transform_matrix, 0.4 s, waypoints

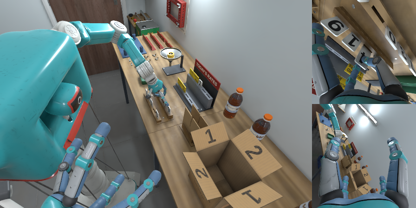R 349 -258 521, 37 93 -7, 93 -37 2, 126, tips 0 -73 123, 72 0 123, 0 72 123, -72 0 123. L 428 347 84, 40 11 -91, -84 -36 -41, 0, tips 0 1 121, 96 0 108, 0 -11 125, -96 0 108. Base. Camera 425 -378 779, -3 69 -73, 100 3 -1
right matrix: 0.007 0.931 0.366 0.349 0.074 -0.366 0.928 -0.258 0.997 0.021 -0.071 0.521; gripper: 0.126; thumb: 0.000 -0.073 0.123; index: 0.072 0.000 0.123; middle: 0.000 0.072 0.123; ring: -0.072 0.000 0.123
left matrix: 0.372 -0.839 0.396 0.428 -0.927 -0.360 0.108 0.347 0.052 -0.408 -0.912 0.084; gripper: 0.000; thumb: 0.000 0.001 0.121; index: 0.096 0.000 0.108; middle: 0.000 -0.011 0.125; ring: -0.096 0.000 0.108
base: 0.000 0.000 0.000

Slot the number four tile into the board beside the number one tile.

left matrix: 0.372 -0.837 0.402 0.495 -0.926 -0.363 0.102 0.357 0.060 -0.410 -0.910 0.132; thumb: 0.000 -0.002 0.119; index: 0.098 0.000 0.105; middle: 0.000 -0.002 0.120; ring: -0.098 0.000 0.105
